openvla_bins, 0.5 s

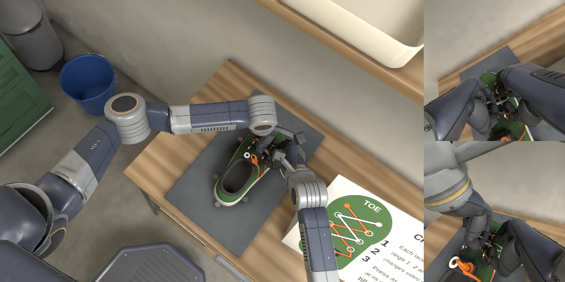R 168 39 978, -52 4 85, 59 -71 39, 4, tips 17 33 106, 18 61 108, 7 44 74, -10 41 66, -22 39 59. L 145 24 983, -17 69 70, -50 55 -67, 0, tips 17 -38 106, 19 -53 108, 6 -45 63, -10 -42 56, -22 -42 51. Base. Camera 1011, 6 -37 -93

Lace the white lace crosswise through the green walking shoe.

133 126 115 128 128 128 11 128 128 128 128 128 128 128 128 128 128 128 128 129 128 128 123 122 125 138 119 131 1 128 129 128 128 127 129 128 129 131 128 128 130 128 129 130 128 128 128
